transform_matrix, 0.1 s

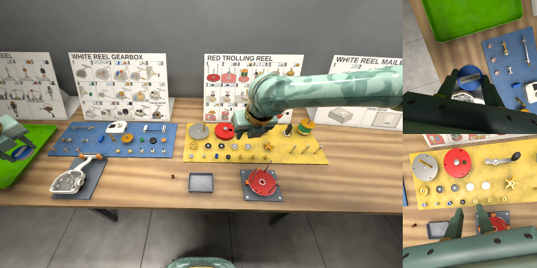R 490 -140 159, 26 2 -97, 12 -99 1, 28. L 429 561 149, 14 21 -97, 86 -51 1, 47. Base. Head 0 50. Camera 152 2 565, 64 0 -77, 0 -100 0
right matrix: 0.959 0.121 0.257 0.490 0.118 -0.993 0.025 -0.140 0.258 0.007 -0.966 0.159; gripper: 0.028
left matrix: 0.496 0.857 0.137 0.429 0.830 -0.514 0.215 0.561 0.255 0.007 -0.967 0.149; gripper: 0.047
base: 0.000 0.000 0.000
head: 0.001 0.871

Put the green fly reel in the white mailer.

right matrix: 0.959 0.120 0.257 0.490 0.118 -0.993 0.026 -0.141 0.258 0.005 -0.966 0.158
left matrix: 0.496 0.857 0.137 0.429 0.830 -0.515 0.216 0.560 0.256 0.007 -0.967 0.150; gripper: 0.037
base: -0.002 -0.012 0.007
head: 0.004 0.870
